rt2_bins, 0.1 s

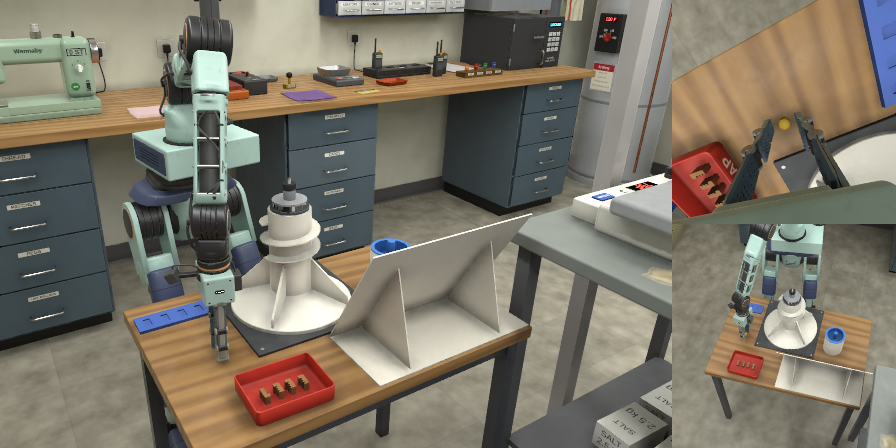R 494 -198 18, 0 -1 -100, -95 30 0, 40. Base. Camera 1421 -655 737, -71 58 -40, 63 77 1

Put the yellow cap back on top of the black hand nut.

0 128 128 128 128 128 128 255 128 128 128
